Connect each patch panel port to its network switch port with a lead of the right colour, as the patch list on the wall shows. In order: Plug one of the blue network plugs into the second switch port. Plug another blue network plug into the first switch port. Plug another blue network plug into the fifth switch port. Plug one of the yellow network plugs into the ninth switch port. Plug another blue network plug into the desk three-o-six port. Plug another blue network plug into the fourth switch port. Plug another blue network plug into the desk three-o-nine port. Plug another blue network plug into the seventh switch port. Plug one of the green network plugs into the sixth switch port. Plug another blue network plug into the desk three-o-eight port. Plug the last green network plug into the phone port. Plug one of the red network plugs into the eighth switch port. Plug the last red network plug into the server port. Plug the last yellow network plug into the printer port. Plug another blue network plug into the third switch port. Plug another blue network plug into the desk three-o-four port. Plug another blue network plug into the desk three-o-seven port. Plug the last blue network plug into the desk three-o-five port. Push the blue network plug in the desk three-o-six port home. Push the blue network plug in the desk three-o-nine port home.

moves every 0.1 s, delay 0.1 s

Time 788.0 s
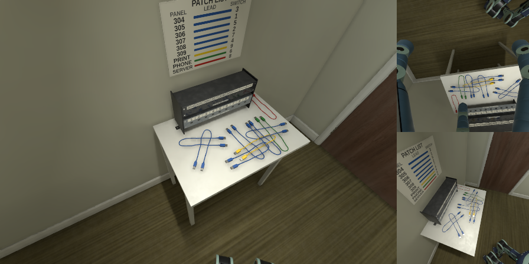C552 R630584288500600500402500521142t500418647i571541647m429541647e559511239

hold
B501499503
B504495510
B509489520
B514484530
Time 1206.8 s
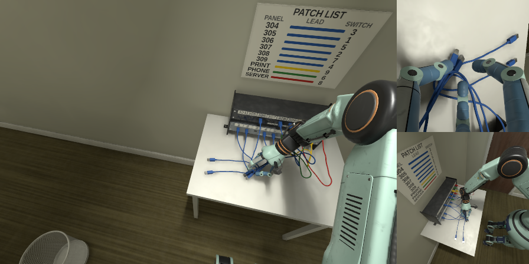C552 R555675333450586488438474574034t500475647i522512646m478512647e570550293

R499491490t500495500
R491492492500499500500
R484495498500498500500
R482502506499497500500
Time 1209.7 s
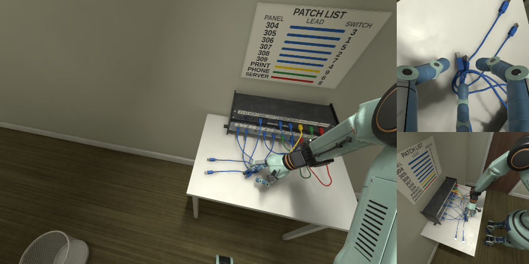C552 R557674328452585520497475597044t500470647i526515646m474515647e572539284

R495501492502529500500
R494505495501530501500
R493507497501530501500
R492507498501530500500
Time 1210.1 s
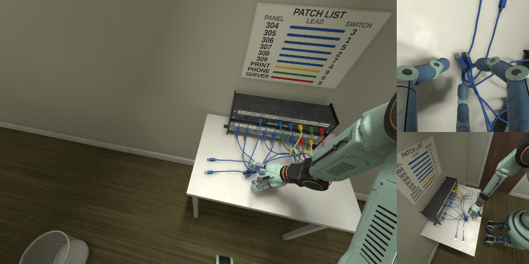C552 R555674325465584541538473588044t500470647i526515646m474515647e568537283

R492508498501531500500
R492508499501531500500
R493508499501530500500
R493508499501531500500
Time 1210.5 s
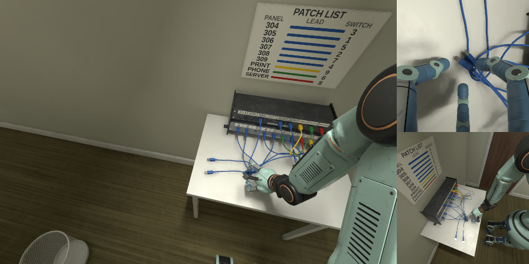C552 R552678325486584552573473563044t500470647i526515646m474515647e559539287

R492508498501531500500
R492507498501529500500
R494506499501522500500
R496504500501515500500
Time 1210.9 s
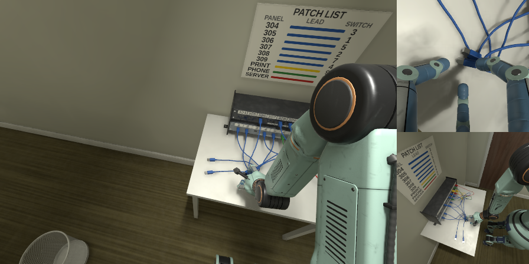C552 R550681324509583554592472527044t500470647i526515646m474515647e546542291

R498502500501508500500
hold
R500500500500501500500
hold
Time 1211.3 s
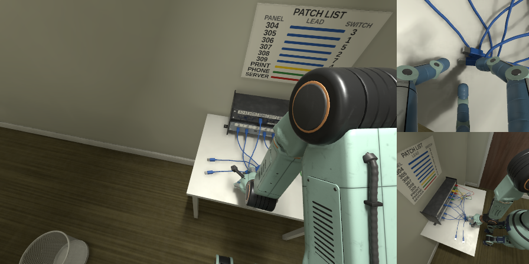C552 R549682324515583554594472517044t500470647i526515646m474515647e543543292

hold
R502505506
R505509512
R507510514
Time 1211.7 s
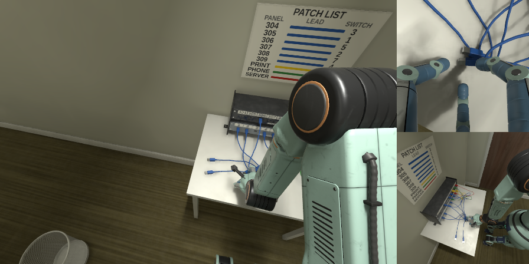C552 R550683325515583554595472517044t500470647i526515646m474515647e544545293

R509508512
R511505509
R511502507
R511501504i500501501
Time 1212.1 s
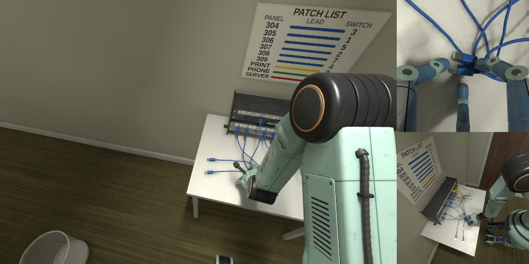C552 R554686330515583554595472517044t500470647i526514646m474515647e548547295

R510500503
R511500499500498500500
R512500495500496500500
R512500491500495500500i501501500
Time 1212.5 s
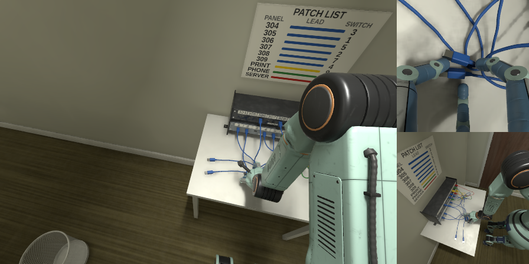C552 R558686330514583554594472519044t500470647i526515647m474515647e553547295

R512500488500494500500
R511500487500495500500
R511500488500495499500
R508497491500494499500
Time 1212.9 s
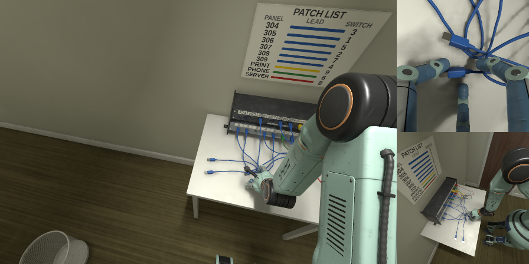C552 R563686325509583555592472526045t500470647i526515647m474515647e559547294

R505492495500494500500
R501488500500495500500
R498487504500496500500
R497492504
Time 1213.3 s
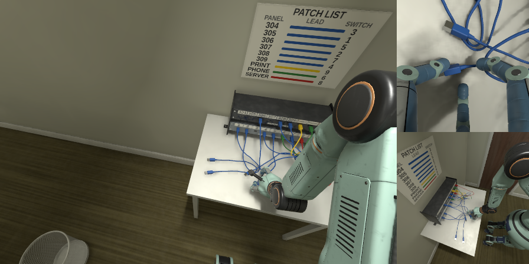C552 R564683324505583556590472534045t500470647i526515647m474515647e561543290

Ri500499500
hold
hold
Ri500501500
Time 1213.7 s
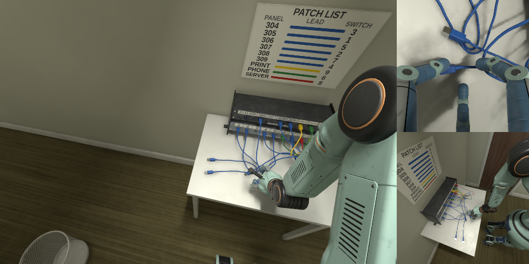C552 R564681325505583556589472535044t500470647i526514647m474515647e561542289

hold
hold
hold
R498498500500494500500t500505500i496498500m504497500
R496495500500487500500
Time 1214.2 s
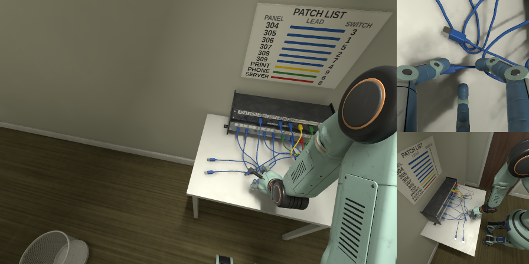C552 R563681325503583556588472538043t500470647i525514646m475515647e562542289

R494493499500480500500t500505500i496498500m504497500
R492492498499474500500t500505500i496498500m504497500
R490491498499471500500t500505500i496498500m504498500
R490491499499470500500t500507498i492495497m509495497
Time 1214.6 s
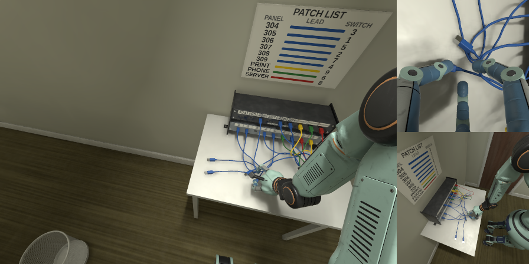C552 R559677324483583553569472566030t500477647i520512646m480511647e566538285

R490491499499470500500t500502500i498499500m502499500
R490492499499470500500t500508497i491495496m510494496
R490493502499469500500t500499501i502501502m498501502
R490496505498470500500m498501501
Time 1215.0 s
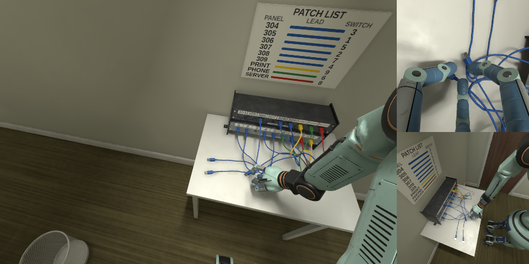C552 R554674324463584539533472590015t500484645i513508644m487507645e569536282

R490498507498470500500m495503502
R490500509498469500500
R490501510497470500500t500499500
R489501509497470499500
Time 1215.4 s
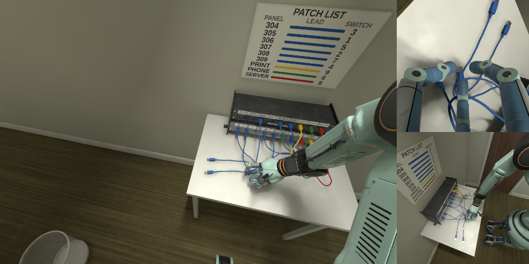C552 R549674327450585517490475596024t500480647i517510647m482510647e568540285

R489501510498470499500
R491502511497470499500
R498507511495472500500
R505513512494476499500
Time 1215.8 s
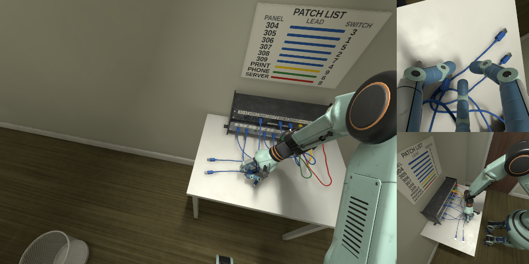C552 R546675331449586490450480584025t500479647i517510647m482510647e566547292

R509515510494482499500
R510512508495487499500
R506507504497493499500
hold
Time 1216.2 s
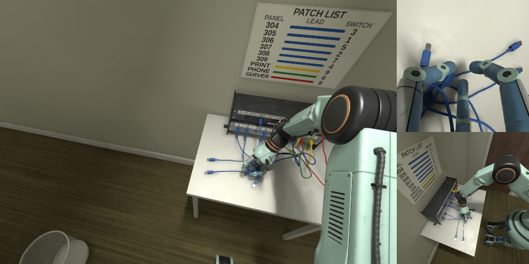C552 R550680334454585474434487574025t500479647i517510647m482510647e566557299

hold
hold
R504504503499499499500
R508508505
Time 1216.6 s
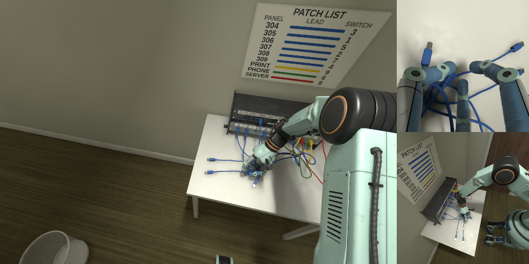C552 R551680334455585473433488573025t500479647i517510647m482510647e566558299

R509510505499499499500
R507510503499499499500
R504510502499499499500
R502509501
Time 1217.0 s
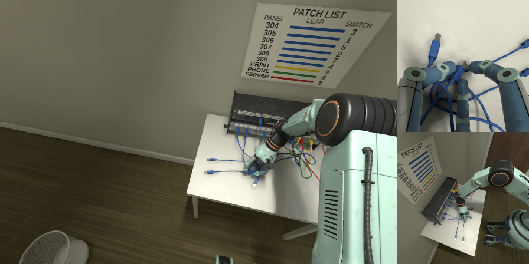C552 R554685336456585471432490572025t500479647i517510647m482510647e567563301

hold
hold
R500500500
hold
Rt500505500i495497500m504497500
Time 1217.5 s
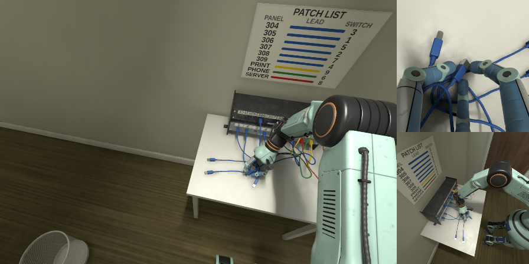C552 R554686336457585471431490572025t500479647i517510647m482510646e567564302

R501499500
R501499501t500505500
Rt500505500i495497500m504497500
Rt500502499i497498499m503498499
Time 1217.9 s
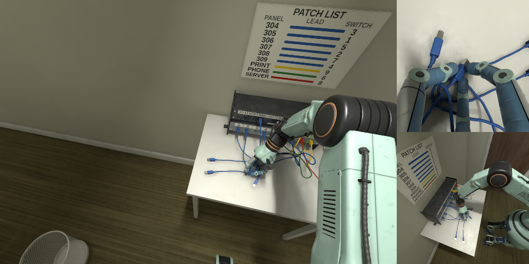C552 R554686336457585471431490572015t500484647i512507647m486508647e567564302

Rt500508497i490494495m510494495
Rt500514493i484491490m517490490
Rt500516492i484491489m519488488
Ri488493492m516488489
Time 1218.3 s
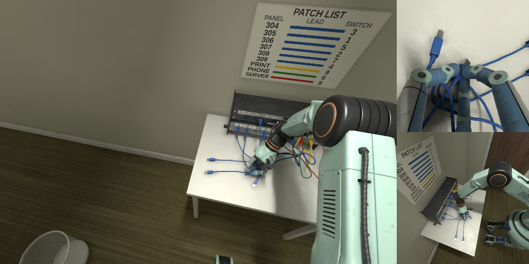C552 R554686336457585471431490572006t500486646i504502643m490509646e567564302

Rt500512494i492495495m513489492
Rt500510495i495497497m511491493
hold
R501499500
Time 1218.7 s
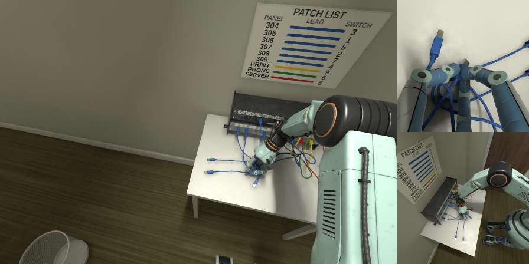C552 R554686336456585471431490572006t500486646i504502643m490509646e567564302

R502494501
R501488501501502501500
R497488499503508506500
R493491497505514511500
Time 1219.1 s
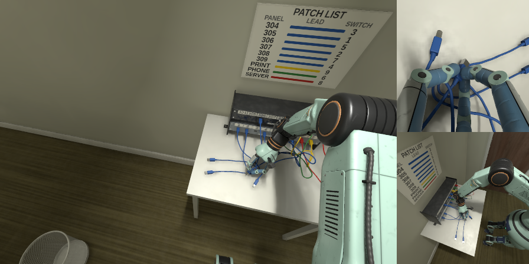C552 R554682336452584475436486575006t500486646i504502643m490509646e569561300

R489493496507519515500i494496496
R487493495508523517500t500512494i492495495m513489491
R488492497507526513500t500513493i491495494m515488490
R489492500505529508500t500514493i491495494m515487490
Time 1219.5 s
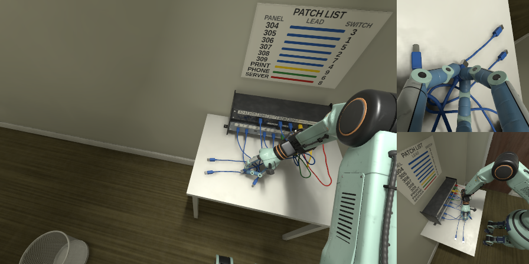C552 R548678335432573502467467589004t500487646i503501642m490509646e574556295

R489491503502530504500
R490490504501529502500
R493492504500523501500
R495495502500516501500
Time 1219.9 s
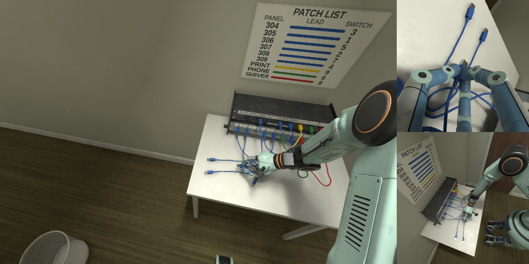C552 R544674338437571531506465593004t500487646i503502642m490510646e572548291

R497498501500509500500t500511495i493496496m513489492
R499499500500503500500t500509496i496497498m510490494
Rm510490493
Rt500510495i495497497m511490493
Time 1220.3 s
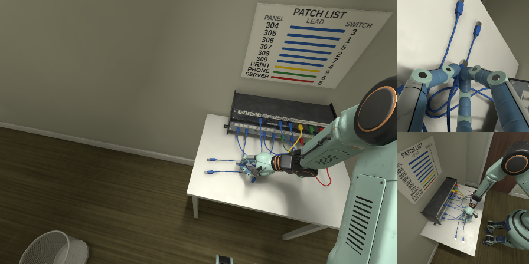C552 R544674338439571536513465593005t500487646i503501643m490510646e571547290

hold
hold
hold
hold
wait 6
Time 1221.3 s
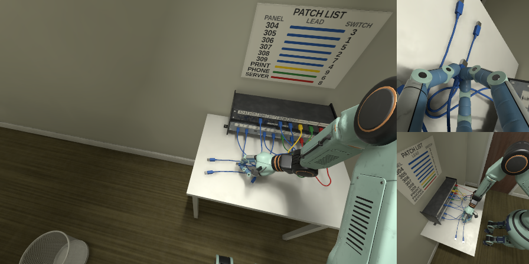C552 R544674338439571536513465593004t500487646i503502643m490510646e571547290

hold
hold
hold
hold
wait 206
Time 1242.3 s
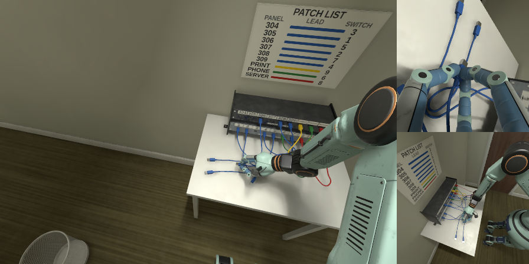C552 R544674338439571536513465593004t500487646i503502643m490510646e571547290

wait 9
R499498503500506500500
R498495507500513500500i494497496m512489492
R496491511500521500500
R494489514501527500500
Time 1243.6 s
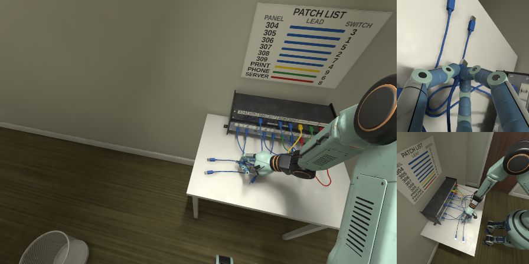C552 R543672341446571546530465589004t500487646i503502642m490510646e568544289

R494488515501530500500t500513494i492496495m514488491
R495488515500531500500t500514493i491495494m515487490
R496487517500531500500t500516492i489494492m517486488
R497488520500530500500t500515492
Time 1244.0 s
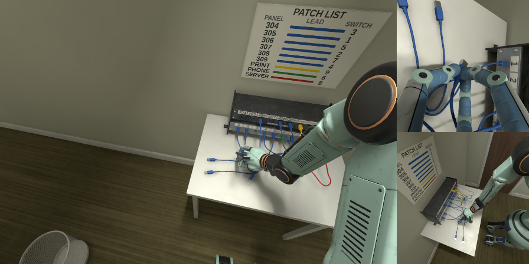C552 R542667349471571565565465567004t500487646i503502642m491510646e557538286

R498490521500529500500i490494493m516486489
R499490523501527500500t500514493
R501492524501524499500t500513493m515486489
R504494523500521499500i491494494
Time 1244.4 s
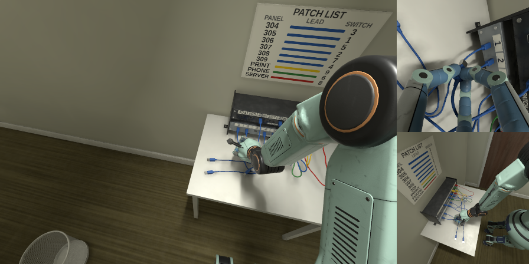C552 R543663359498570571586465537004t500488646i503502643m491510646e547536286

R508497521500518500500i491495494m514487490
R512499520500515500500
R518502516500510500500
R522505511501506500500
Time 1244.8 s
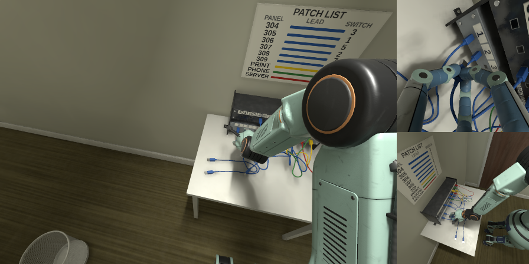C552 R548662367513571569592465518004t500488646i503502643m491510646e545538288

R526509507502503499500t500511495i494496496m512488492
R528513506503501499500t500509496i496497498m509490494
R528519507506500499500
R525520510508500498500
